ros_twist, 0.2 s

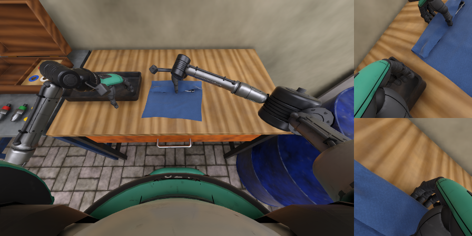R 583 3 816, 1 0 -100, 100 0 1, 69, tips 15 4 125, 21 88 126, 4 86 125, -12 86 122, -28 90 109. L 443 229 885, 0 -1 -100, -91 42 0, 84, tips 15 3 124, 21 -96 125, 4 -96 125, -13 -97 122, -28 -97 106. Base. Head 0 54. Camera 120 0 1285, 48 0 -88, 0 -100 0

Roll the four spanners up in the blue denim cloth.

right_twist: {linear: {x: 0.013, y: 0.001, z: -0.001}, angular: {x: 0.00, y: 0.00, z: 0.00}}
right_gripper: {position: 0.059}
right_thumb: {thumb_x: 0.000, thumb_y: 0.007, thumb_z: 0.000}
right_index: {index_x: 0.000, index_y: -0.020, index_z: 0.000}
right_middle: {middle_x: 0.000, middle_y: -0.017, middle_z: 0.000}
right_ring: {ring_x: 0.000, ring_y: -0.013, ring_z: 0.000}
right_little: {little_x: 0.000, little_y: -0.024, little_z: 0.000}
left_twist: {linear: {x: 0.000, y: 0.000, z: 0.000}, angular: {x: 0.00, y: 0.00, z: 0.00}}
left_gripper: {position: 0.084}
left_thumb: {thumb_x: 0.000, thumb_y: 0.000, thumb_z: 0.000}
left_index: {index_x: 0.000, index_y: 0.000, index_z: 0.000}
left_middle: {middle_x: 0.000, middle_y: 0.000, middle_z: 0.000}
left_ring: {ring_x: 0.000, ring_y: 0.000, ring_z: 0.000}
left_little: {little_x: 0.000, little_y: 0.000, little_z: 0.000}
cmd_vel: {linear: {x: 0.000, y: 0.000}, angular: {z: 0.00}}
head: {pan: 0.00, tilt: 0.00}
